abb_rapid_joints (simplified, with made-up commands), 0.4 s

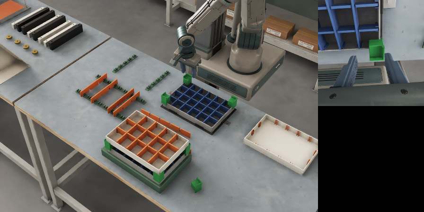R joints 61 20 -62 137 16 44 -47, -88 -246 104, 0 19 -98, -100 -2 0, 45. Torso joints 530. Base. Camera 723 -1505 1345, -44 57 -70, 79 61 0
MoveAbsJ [61.4,19.6,-62.1,137.1,15.9,44.1,-47.1], v10, fine, tool0;
g_MoveTo 45.2;
Set_torso [529.7];
Set_base [0.0,0.0,0.0];

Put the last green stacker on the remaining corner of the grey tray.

MoveAbsJ [52.4,18.9,-56.5,133.8,17.5,46.2,-43.8], v300, fine, tool0;
